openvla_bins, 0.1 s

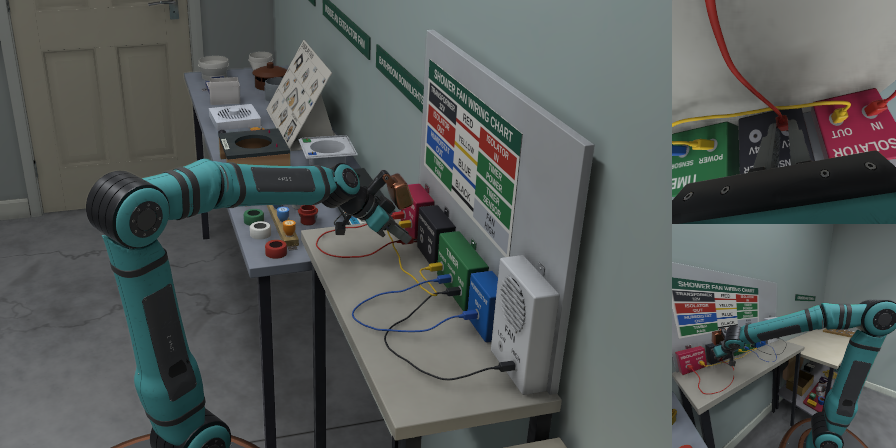R 162 28 2067, 72 51 47, -24 -45 86, 14. Camera 1019, 0 -89 -46

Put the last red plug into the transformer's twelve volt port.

128 128 128 128 128 128 0
